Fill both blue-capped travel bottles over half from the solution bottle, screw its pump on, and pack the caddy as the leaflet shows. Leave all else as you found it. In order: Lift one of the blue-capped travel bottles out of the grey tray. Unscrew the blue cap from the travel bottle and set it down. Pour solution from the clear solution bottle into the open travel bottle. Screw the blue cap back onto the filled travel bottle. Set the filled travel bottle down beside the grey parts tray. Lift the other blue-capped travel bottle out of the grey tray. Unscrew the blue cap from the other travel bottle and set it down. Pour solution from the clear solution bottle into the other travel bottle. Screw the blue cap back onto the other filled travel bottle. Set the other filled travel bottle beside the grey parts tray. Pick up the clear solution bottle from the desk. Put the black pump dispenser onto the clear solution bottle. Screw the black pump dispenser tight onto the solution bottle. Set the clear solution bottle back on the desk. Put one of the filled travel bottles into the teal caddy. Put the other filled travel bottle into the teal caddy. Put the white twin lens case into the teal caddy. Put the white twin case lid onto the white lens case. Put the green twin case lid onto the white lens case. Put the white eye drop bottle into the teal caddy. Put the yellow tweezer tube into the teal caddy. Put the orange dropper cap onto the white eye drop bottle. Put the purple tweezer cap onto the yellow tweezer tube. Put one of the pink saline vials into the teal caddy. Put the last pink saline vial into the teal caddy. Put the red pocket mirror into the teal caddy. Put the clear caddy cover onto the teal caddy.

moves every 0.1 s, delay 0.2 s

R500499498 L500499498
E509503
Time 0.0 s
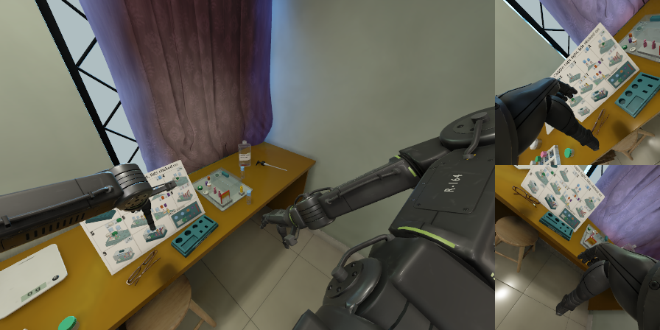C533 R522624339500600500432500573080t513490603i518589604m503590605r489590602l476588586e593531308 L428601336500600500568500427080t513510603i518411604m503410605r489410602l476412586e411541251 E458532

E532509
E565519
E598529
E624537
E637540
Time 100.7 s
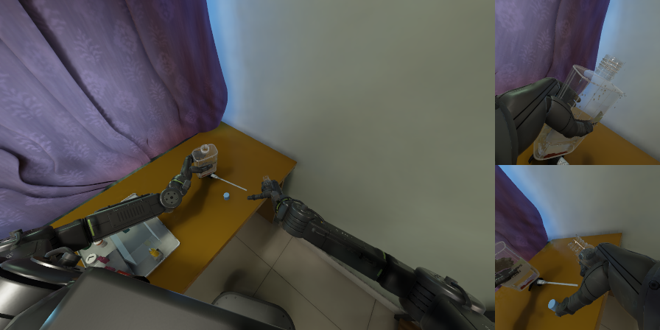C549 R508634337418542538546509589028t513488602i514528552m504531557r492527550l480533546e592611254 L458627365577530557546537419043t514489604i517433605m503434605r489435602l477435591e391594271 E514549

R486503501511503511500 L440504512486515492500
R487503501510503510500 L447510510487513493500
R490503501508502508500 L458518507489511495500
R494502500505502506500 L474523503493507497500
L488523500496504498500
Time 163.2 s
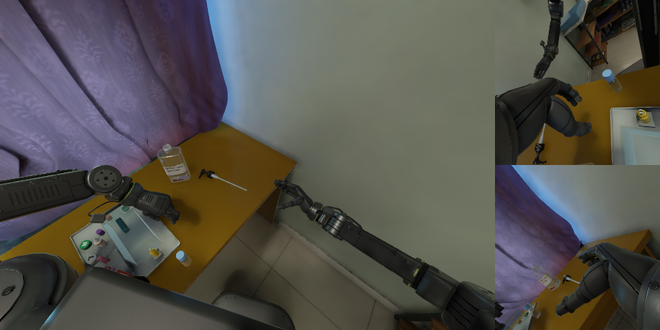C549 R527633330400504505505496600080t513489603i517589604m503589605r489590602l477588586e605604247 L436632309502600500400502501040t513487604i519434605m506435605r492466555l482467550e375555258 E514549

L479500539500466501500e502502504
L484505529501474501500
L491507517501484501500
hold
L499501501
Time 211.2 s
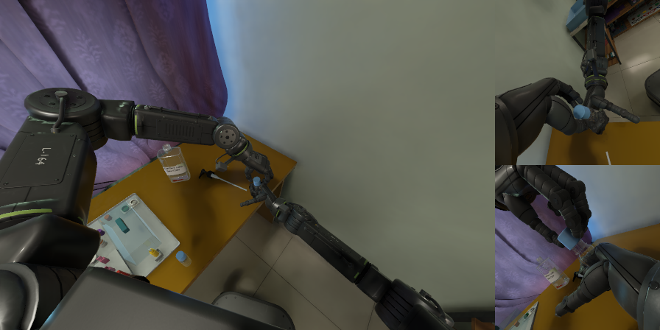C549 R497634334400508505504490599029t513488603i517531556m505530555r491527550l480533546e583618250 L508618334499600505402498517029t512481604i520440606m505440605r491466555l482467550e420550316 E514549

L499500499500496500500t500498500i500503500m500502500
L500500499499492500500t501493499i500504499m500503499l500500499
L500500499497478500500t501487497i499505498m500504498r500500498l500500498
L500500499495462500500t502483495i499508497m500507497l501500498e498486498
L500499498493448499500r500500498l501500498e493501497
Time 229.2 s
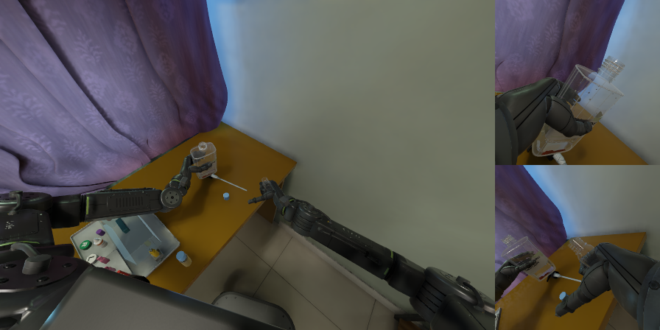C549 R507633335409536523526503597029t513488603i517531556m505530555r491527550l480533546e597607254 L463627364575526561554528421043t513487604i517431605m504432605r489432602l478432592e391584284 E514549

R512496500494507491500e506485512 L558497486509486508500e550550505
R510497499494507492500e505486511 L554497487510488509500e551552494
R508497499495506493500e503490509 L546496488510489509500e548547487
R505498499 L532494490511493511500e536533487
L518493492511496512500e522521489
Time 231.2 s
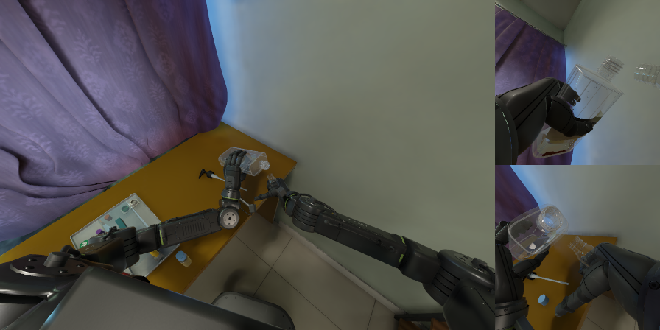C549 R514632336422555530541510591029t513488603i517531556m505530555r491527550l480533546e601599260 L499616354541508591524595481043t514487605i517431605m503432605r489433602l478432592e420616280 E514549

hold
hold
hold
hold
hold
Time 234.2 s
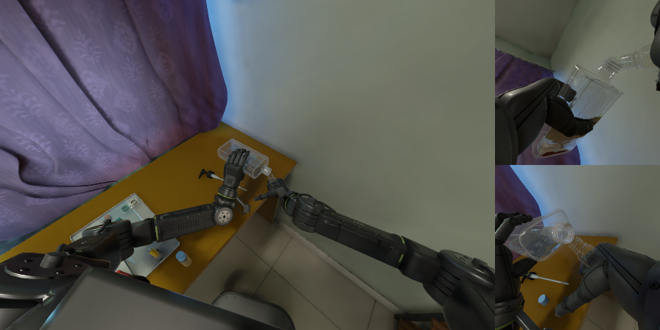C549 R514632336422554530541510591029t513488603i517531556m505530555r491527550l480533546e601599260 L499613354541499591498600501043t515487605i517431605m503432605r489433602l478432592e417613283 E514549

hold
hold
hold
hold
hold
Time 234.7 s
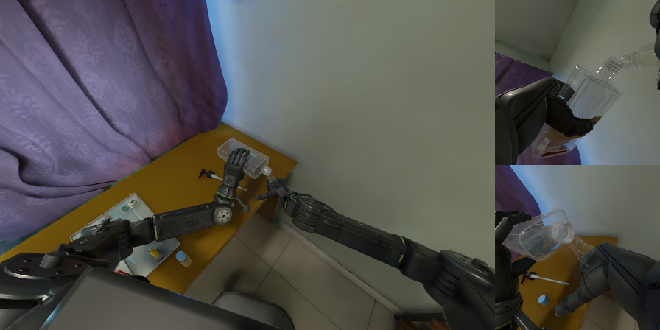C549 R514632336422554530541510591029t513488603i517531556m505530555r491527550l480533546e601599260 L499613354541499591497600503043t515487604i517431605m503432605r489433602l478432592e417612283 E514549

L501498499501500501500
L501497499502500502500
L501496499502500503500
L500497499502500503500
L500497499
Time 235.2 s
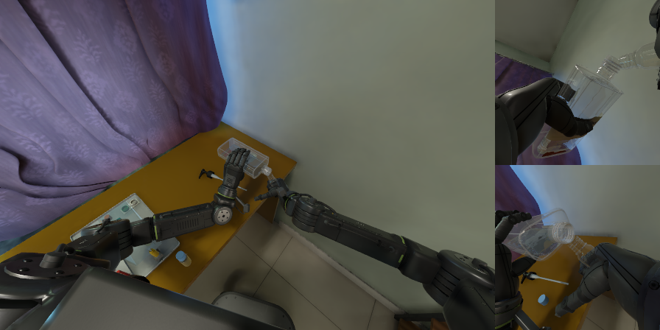C549 R514632336422554530541510591029t513488603i517531556m505530555r491527550l480533546e601599260 L500613354541498591496600504043t515487604i517431605m503432605r489433602l478432592e417612283 E514549

hold
hold
hold
hold
hold
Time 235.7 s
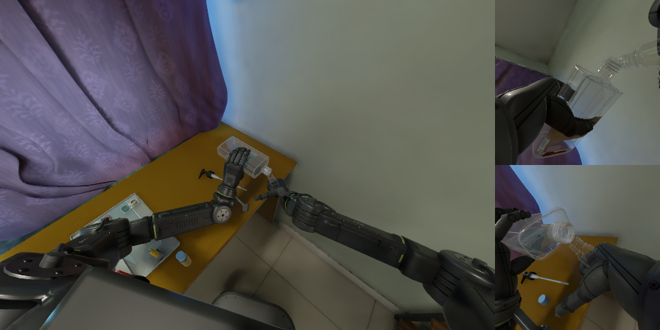C549 R514632336422554530541510591029t513488603i517531556m505530555r491527550l480533546e601599260 L500612354541498591493600505043t515487604i517431605m503432605r489433602l478432592e416612283 E514549

L500499499501500501500
hold
hold
hold
hold
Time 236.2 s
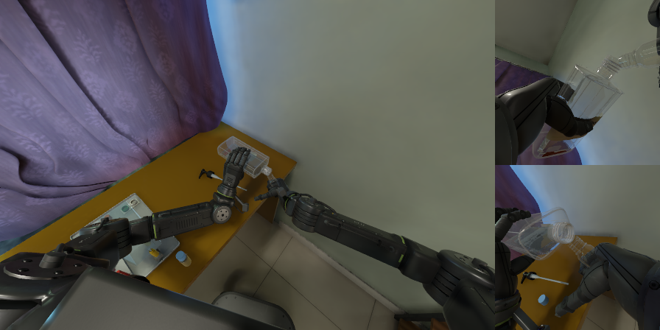C549 R514632336422554530541510591029t513488603i517531556m505530555r491527550l480533546e601599260 L500612354541498591493600506043t515487604i517431605m503432605r489433602l478432592e416611283 E514549

L500498498
L500498498501500501500
hold
hold
hold
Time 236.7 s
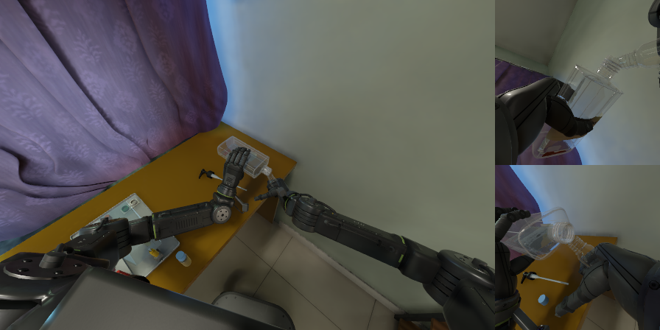C549 R514632336422554530541510591029t513488603i517531556m505530555r491527550l480533546e601599260 L500612354541498591493600506043t515487604i517431605m503432605r489433602l478432592e416611283 E514549

hold
hold
L501498499
hold
hold
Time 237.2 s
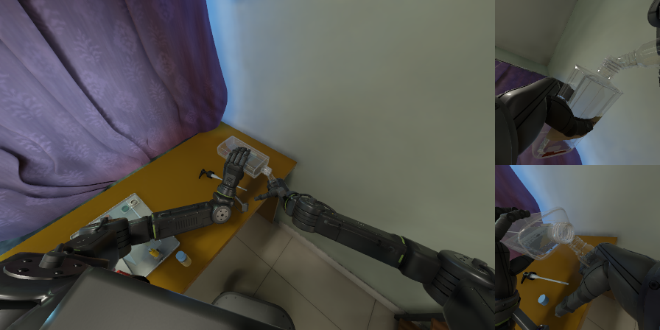C549 R514632336422554530541510591029t513488603i517531556m505530555r491527550l480533546e601599260 L500612354541497591492599506043t515487604i517431605m503432605r489433602l478432592e416611283 E514549

L500499499
R500499499500500499500
hold
hold
hold
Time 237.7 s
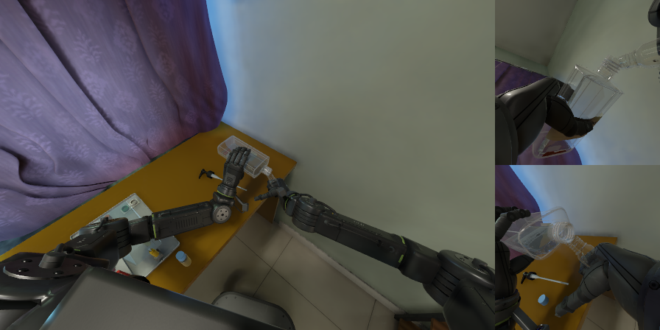C549 R514632336422555530541510591029t513488603i517531556m505530555r491527550l480533546e601599260 L500611354541497591492599506043t515487604i517431605m503432605r489433602l478432592e416611284 E514549

hold
L500499499501500501500
hold
hold
hold
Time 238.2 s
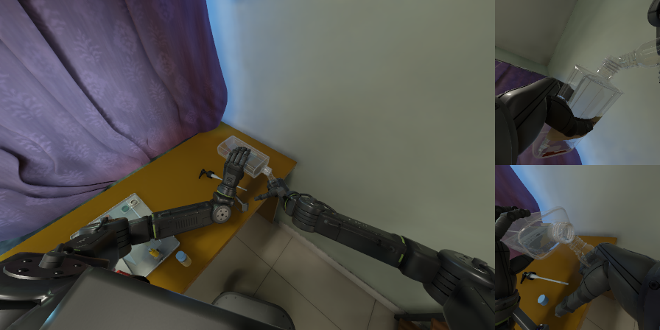C549 R514632336422555530541509591029t513488603i517531556m505530555r491527550l480533546e601599260 L500611354541497591492599507043t515487604i517431605m503432605r489433602l478432592e416611284 E514549

hold
hold
hold
hold
hold
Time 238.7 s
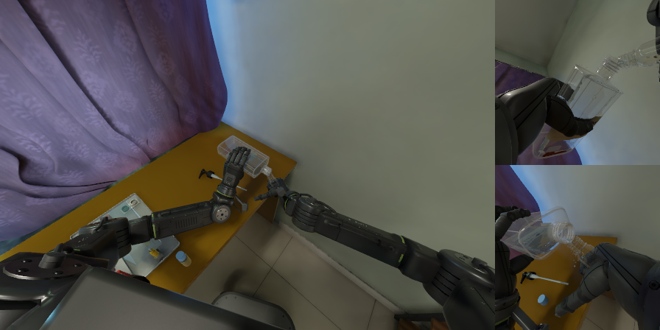C549 R514632336422555530541510591029t513488603i517531556m505530555r491527550l480533546e601599260 L500611354541497591491599507043t515487604i517431605m503432605r489433602l478432592e416611284 E514549

hold
hold
L500498498
hold
hold
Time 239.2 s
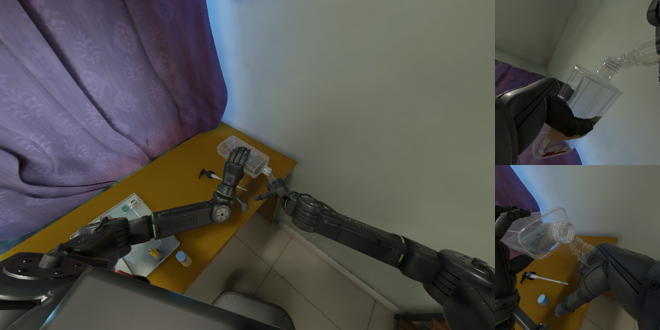C549 R514632336422555530541509591029t513488603i517531556m505530555r491527550l480533546e601599260 L500611354541497591491599507043t515487604i517431605m503432605r489433602l478432592e416611284 E514549

hold
hold
hold
hold
L501499499501500501500
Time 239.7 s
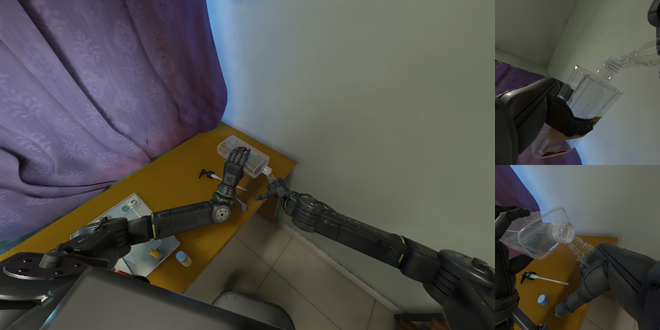C549 R514632336422555530541509591029t513488603i517531556m505530555r491527550l480533546e601599260 L500611354541497591491599507043t515487604i517431605m503432605r489433602l478432592e416611284 E514549

hold
hold
hold
hold
hold
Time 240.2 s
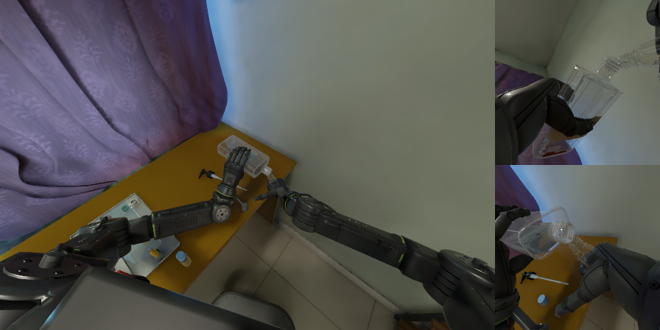C549 R514632336422555530541509591029t513488603i517531556m505530555r491527550l480533546e601599260 L500611354541497591491599508043t515487604i517431605m503432605r489433602l478432592e416611284 E514549

hold
hold
hold
hold
hold
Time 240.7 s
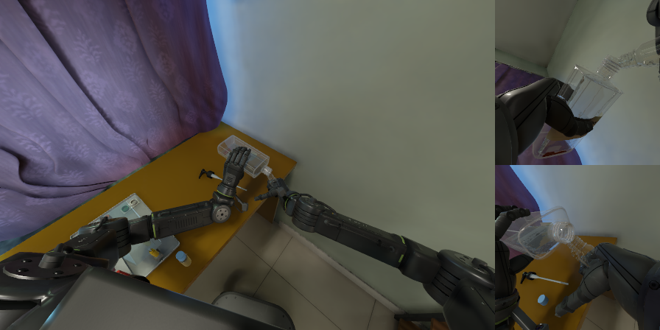C549 R514632336422555530541509591029t513488603i517531556m505530555r491527550l480533546e601599260 L500611354542497591491599508043t515487604i517431605m503432605r489433602l478432592e416611284 E514549

hold
hold
hold
hold
hold
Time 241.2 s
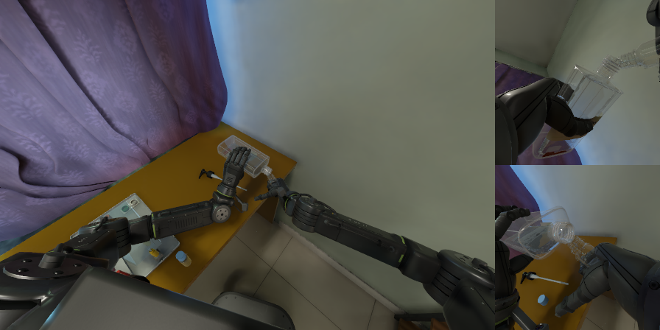C549 R514632336422555530541509591029t513488603i517531556m505530555r491527550l480533546e601599260 L500611354542497591491599508043t515487604i517431605m503432605r489433602l478432592e416611284 E514549

hold
hold
hold
hold
hold
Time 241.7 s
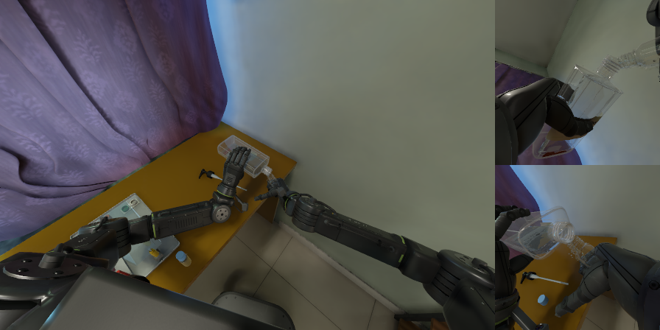C549 R514632336422555530541509591029t513488603i517531556m505530555r491527550l480533546e601599260 L500611354542497591491599508043t515487604i517431605m503432605r489433602l478432592e416611284 E514549

hold
hold
hold
hold
hold
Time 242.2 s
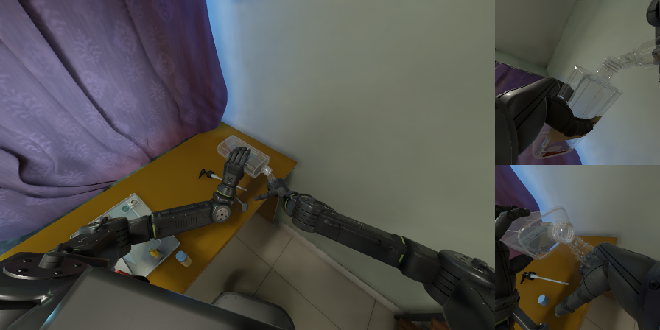C549 R514632336422555530541509591029t513488603i517531556m505530555r491527550l480533546e601599260 L500611354542497591491599508043t515487604i517431605m503432605r489433602l478432592e416611284 E514549

hold
hold
hold
hold
hold
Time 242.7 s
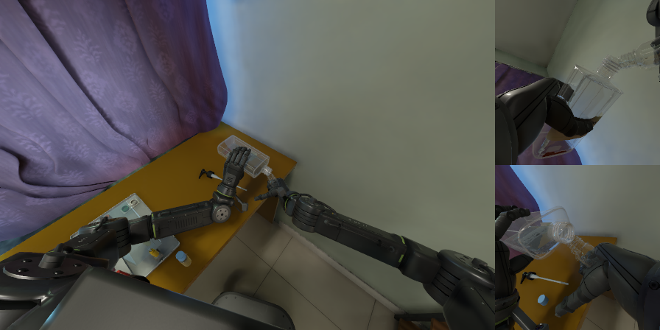C549 R514632336422555530541509591029t513488603i517531556m505530555r491527550l480533546e601599260 L500611354542497591491599508043t515487604i517431605m503432605r489433602l478432592e416611284 E514549

hold
hold
hold
L499501499498500498500
L499504499496500496500
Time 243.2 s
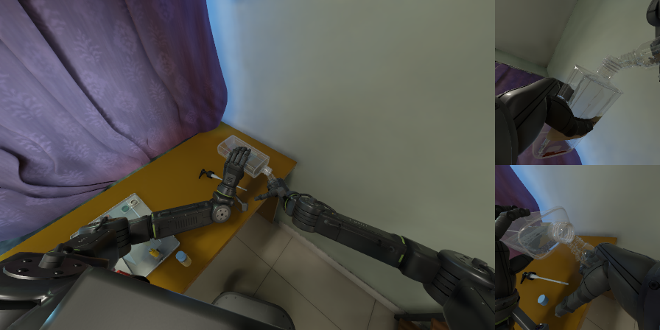C549 R514632336422555530541509591029t513488603i517531556m505530555r491527550l480533546e601599260 L500611354542497591491599508043t515487604i517431605m503432605r489433602l478432592e416611284 E514549

L499507499494500493500
L499509499493499491500
L500508499494499491500e507505498
L500507499495500493500
L500504499497500496500
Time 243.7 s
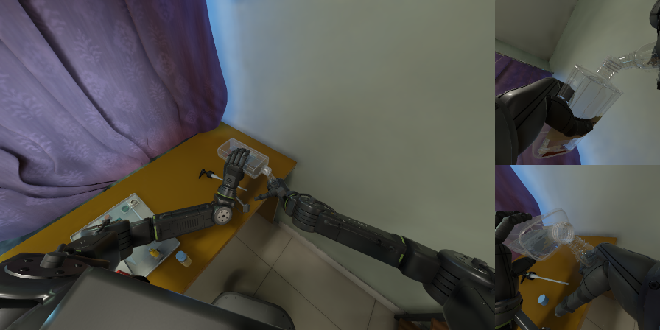C549 R514632336422555530541509591029t513488603i517531556m505530555r491527550l480533546e601599260 L499614354541500591498600501043t515487604i517431605m503432605r489433602l478432592e417613282 E514549

hold
hold
hold
hold
hold
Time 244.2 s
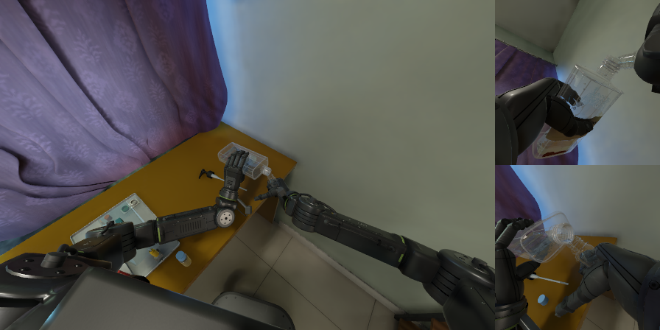C549 R514632336422555530541509591029t513488603i517531556m505530555r491527550l480533546e601599260 L499616354541502591505600496043t515487604i517431605m503432605r489433602l478432592e419614282 E514549

hold
hold
hold
hold
hold
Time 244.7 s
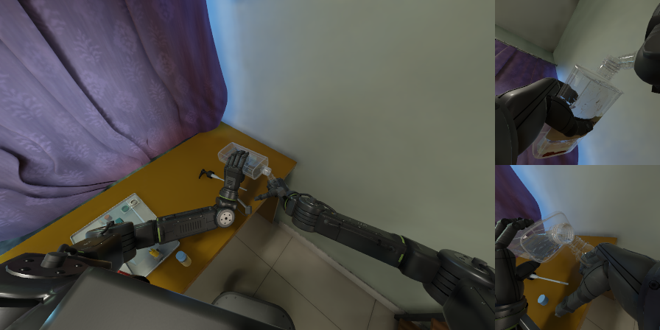C549 R514632336422555530541509591029t513488603i517531556m505530555r491527550l480533546e601599260 L499616354541502591505600496043t515487604i517431605m503432605r489433602l478432592e419614282 E514549

hold
hold
hold
hold
hold
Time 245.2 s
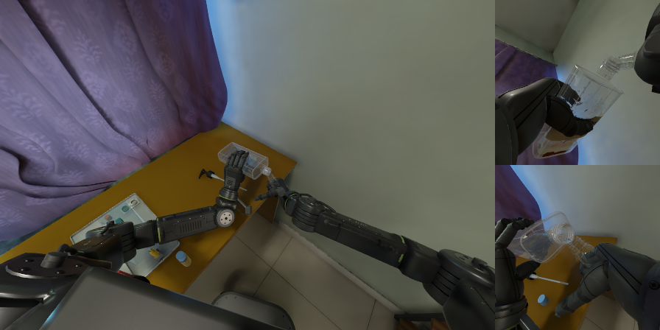C549 R514632336422555530541509591029t513488603i517531556m505530555r491527550l480533546e601599260 L499616354541502591505600496043t515487604i517431605m503432605r489433602l478432592e419614282 E514549

hold
hold
hold
hold
hold
